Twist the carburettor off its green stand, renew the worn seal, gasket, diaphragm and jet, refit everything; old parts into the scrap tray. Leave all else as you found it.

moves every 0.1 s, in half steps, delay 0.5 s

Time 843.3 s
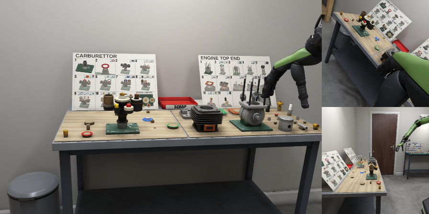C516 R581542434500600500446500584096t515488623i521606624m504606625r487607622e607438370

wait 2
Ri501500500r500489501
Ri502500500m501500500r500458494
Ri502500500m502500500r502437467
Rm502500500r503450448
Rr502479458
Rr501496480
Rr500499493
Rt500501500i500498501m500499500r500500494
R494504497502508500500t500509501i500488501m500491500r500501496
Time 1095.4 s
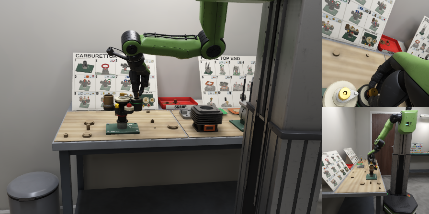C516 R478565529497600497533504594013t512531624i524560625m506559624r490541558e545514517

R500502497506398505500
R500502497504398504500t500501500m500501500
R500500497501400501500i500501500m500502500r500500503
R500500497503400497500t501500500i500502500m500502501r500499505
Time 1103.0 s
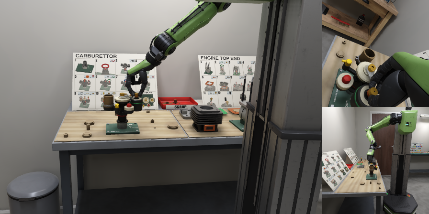C516 R478565529500600501408499540009t514534624i523559625m507557624r490540563e560480543

R499500501499602501500
R497500500502594504500
R497500500503560503500t505516495r500501499
R497500500501522501500
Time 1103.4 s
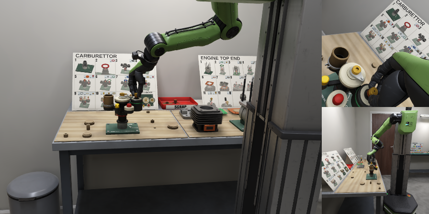C516 R478565529501600497462503592008t513534624i524558625m505556624r490540560e557504526

hold
Rt505515495m501495498r500501499
Rt504512497i499495499m500497499
Rt501504499i500498499m500499499
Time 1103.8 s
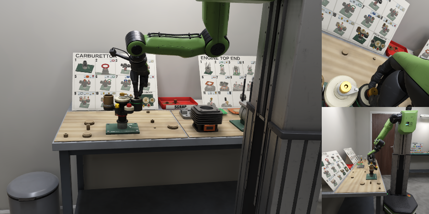C516 R478565529497600496530504595008t512534623i524558625m505557624r490541557e545514517

R497502503500500497500t500499500i500501500m499501500r500499501
Rt500498500i500502500m500502500
R499502501499492499500t500498499i500504500m500504500
R499502501497458500500t501499500i500503500m500503500
R499500501497422500500t501499500
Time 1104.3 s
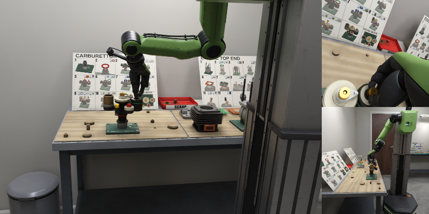C516 R478565529497600497534504594009t513534624i524558625m505556624r490543556e545514517

R500498500501404499500
R500500497504400501500
R500500497507398504500
R500500497506398505500
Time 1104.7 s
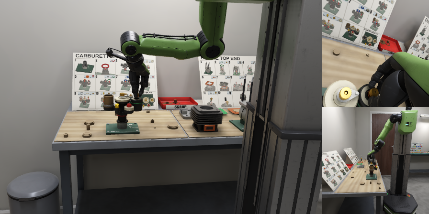C516 R478565529499600496528504596014t512531624i524561625m505559624r490542557e547513518

R500500497503400506500
R501500499501400501500
R500500497501398499500t500501500m500501500r500500501
R499500499503406497500t502504501i500498501m501499502r500499509
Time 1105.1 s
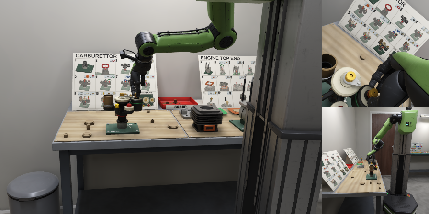C516 R478565530501600498458503591017t513529624i524562625m505560624r490542557e560498530

R499500499501442499500t502504501i500497501
Rt502505500i500496500m501497501
Rt501504499i500499499m500500499r500500502
R500498500499510499500t502509497i499498498m500498498r500500499
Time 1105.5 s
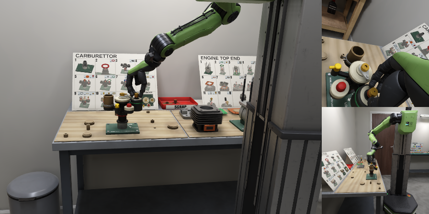C516 R478565529500600502403499526016t513530624i524562625m505560624r490542557e556473547

R499500501497544500500t502515495i498495498m500496497r500500497
R499502501496580502500t502515494i498493497m500495497
R499500499497596503500t502516495i499492498m500495498r500500497
R497500500500600500500r500500497
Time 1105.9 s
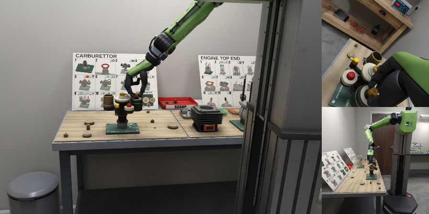C516 R478565529500600502400500500012t514532625i524559626m506559626r490541566e551467551

R496500502498604496500
R496500502494604495500t504515495r500500497
R496500502493602496500
R497500503494602497500t505516495r500501497
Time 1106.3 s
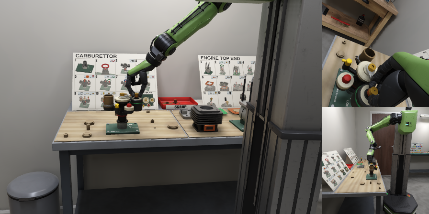C516 R478565529499600500408499540008t513534624i523559625m506557623r490541563e560480543

R499500504497602500500
R499500501501596501500t504512496i499495498m500497499
R497500500503558500500t502504499i500499500m500499500r500499501
Rt500499500i500501500m500501500
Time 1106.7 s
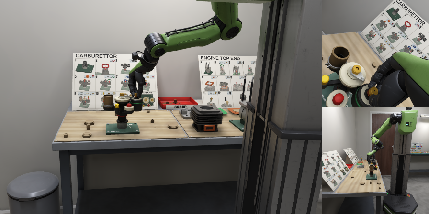C516 R478565529501600497462503593008t512534624i524558625m506556623r490541559e557504526

Rt500498500i500502500m500502500
R499500501500494500500t501497500i500504500m500504500
R497500503499458499500
R497500500499422499500
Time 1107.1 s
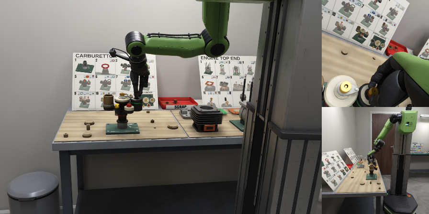C516 R478565529498600496531504595008t512534624i524558625m506556623r490542557e545514517

R501500499500404500500
R501500499504400501500
R501500499507398504500
R500500497506398505500
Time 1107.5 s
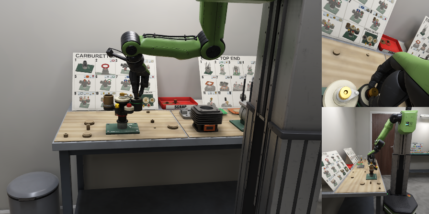C516 R478565529498600496528505596015t512531624i524561625m506559623r490540558e547513518

R500500497504400504500
R500500500501400501500r500500502
R499500499500400500500t501500500i500501500m500502501r500500504
R499500499501406499500t503504500i500497500m500499501r500500507
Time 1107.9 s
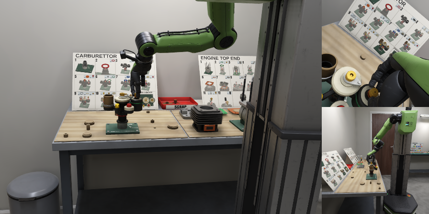C516 R478565530501600498457503590017t512530624i524562625m506560624r490540558e560498530

R499500499501442499500t502505500m500498501r500500506
R501498499499482499500i499496500m500497501
R501498499t501503499i499501500m500501500r500500501
R499500499500508500500t502508498i499499499m500499499r500500498
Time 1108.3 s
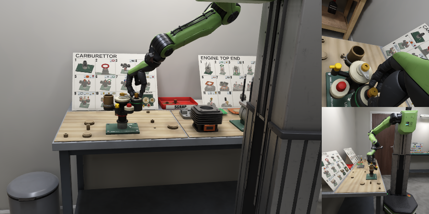C516 R478565529500600501406499535017t512530624i524562625m506560624r490540559e556473547

R497502500499544501500t502513496i499495498m500496498r500500497
R500500500496580502500t502513496m500496498r500500497
R500500500499596501500t503515495i499495498m500496498r500500497
R497500500500602500500i499494498r500500497
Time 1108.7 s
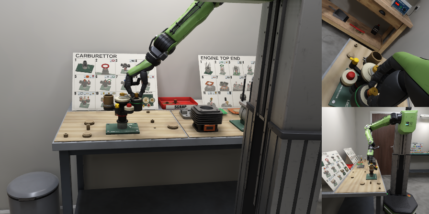C516 R478565529500600502400500501012t514532625i524560625m506559625r490540566e551466551

R496500499497602497500t503515495i499492498m500497499r500500497
R494500500494602495500r500500497
R494498503493602496500t504515495r500501497
R496500502494602497500t506515495
